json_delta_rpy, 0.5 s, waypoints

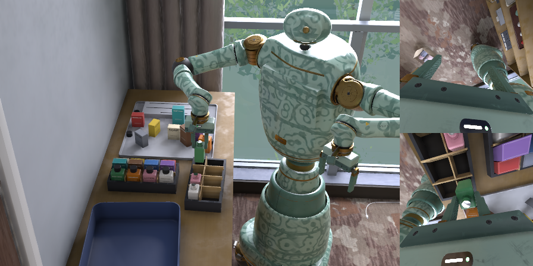R 434 -171 140, 0 -1 -100, 68 -73 1, 37. L 284 358 217, 0 0 -100, 0 -100 0, 110. Base. Camera 1517 1092 1352, -54 -62 -57, -76 65 0

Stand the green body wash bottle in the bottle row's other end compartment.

{"right": {"position": {"x": 0.5, "y": 0.8, "z": -44.8}, "rotation": {"roll": 0.0, "pitch": 0.2, "yaw": 0.0}, "grip": 0.30}, "left": {"position": {"x": -0.1, "y": 0.1, "z": -0.1}}}
